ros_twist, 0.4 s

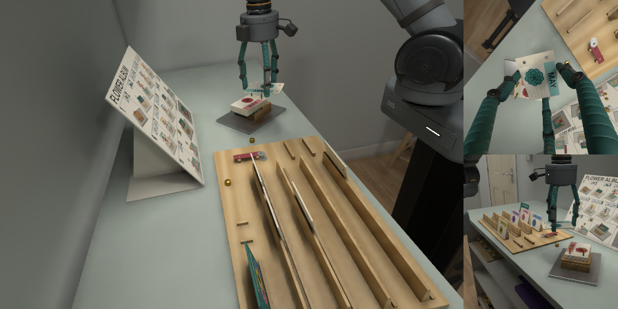R 410 -260 137, 0 0 -100, -2 100 0, 87. Camera 606 514 461, -9 -81 -58, -98 17 -9

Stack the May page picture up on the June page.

twist: {linear: {x: 0.044, y: -0.095, z: 0.000}, angular: {x: 0.00, y: -0.01, z: 1.59}}
gripper: {position: 0.076}
